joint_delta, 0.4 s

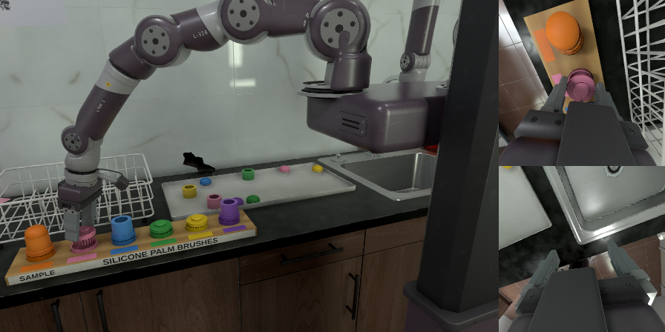R joints 12 7 55 111 -6 -1 6, 327 -244 200, 12 -3 -99, -21 -98 0, 94. L joints 64 80 12 49 0 28 1, 309 692 71, 9 19 -98, 90 -44 0, 54. Torso joints 925. Base. Camera -492 554 451, 89 -32 -31, -34 -94 -2

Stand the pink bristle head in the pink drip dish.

R500501499501499499500500 L500542489466500503500496 B500500500
